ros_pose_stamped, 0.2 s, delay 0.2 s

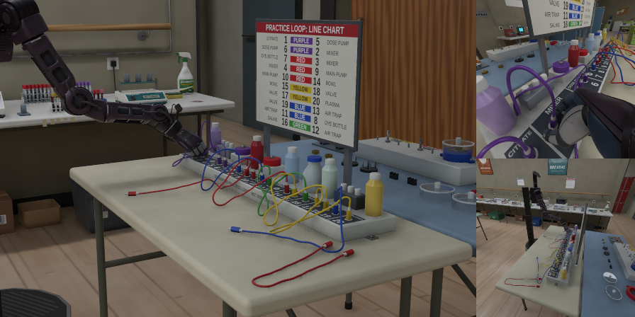R 483 -536 55, 66 -4 -75, -21 -97 -13, 13, tips 13 21 104, 13 57 105, 5 36 62, -8 34 55, -18 33 50. Base. Camera -1297 -1733 526, 84 50 -22, 51 -86 0
pose: {position: {x: 0.4826, y: -0.5359, z: 0.0555}, orientation: {x: -0.928, y: 0.120, z: -0.352, w: 0.022}}
gripper: {position: 0.0128}
thumb: {thumb_x: 0.0126, thumb_y: 0.0213, thumb_z: 0.1045}
index: {index_x: 0.0129, index_y: 0.0573, index_z: 0.1053}
middle: {middle_x: 0.0054, middle_y: 0.0363, middle_z: 0.0619}
ring: {ring_x: -0.0084, ring_y: 0.0340, ring_z: 0.0548}
little: {little_x: -0.0181, little_y: 0.0329, little_z: 0.0498}
base: {forward: 0.0000, left: 0.0000, turn_left: 0.000}

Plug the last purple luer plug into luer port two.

pose: {position: {x: 0.4819, y: -0.5370, z: 0.0615}, orientation: {x: -0.938, y: 0.049, z: -0.343, w: -0.005}}
gripper: {position: 0.0120}
thumb: {thumb_x: 0.0124, thumb_y: 0.0215, thumb_z: 0.1045}
index: {index_x: 0.0129, index_y: 0.0569, index_z: 0.1052}
middle: {middle_x: 0.0054, middle_y: 0.0363, middle_z: 0.0617}
ring: {ring_x: -0.0085, ring_y: 0.0341, ring_z: 0.0551}
little: {little_x: -0.0175, little_y: 0.0332, little_z: 0.0493}
base: {forward: -0.0001, left: -0.0001, turn_left: 0.000}
